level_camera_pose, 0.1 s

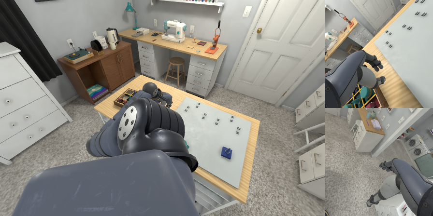R 459 248 -108, 0 100 0, 98 0 19, 96, tips 15 -12 123, 21 106 124, 4 106 125, -13 107 122, -28 104 102. L 23 576 555, 0 100 1, -67 1 -74, 21, tips 15 -28 125, 23 -65 126, 6 -65 125, -10 -40 66, -21 -39 59. Base. Head 79 46. Camera 1541, 0 72 69, 100 0 0
R615562223500600500598500519096t500500500i500500500m500500500r500500500l500500500 L506644389500600501433501426021t500500500i500500500m500500500r500500500l500500500 B500500500 E500500

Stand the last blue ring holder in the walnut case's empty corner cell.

L519644382500600501429501430022i500499500l501500500
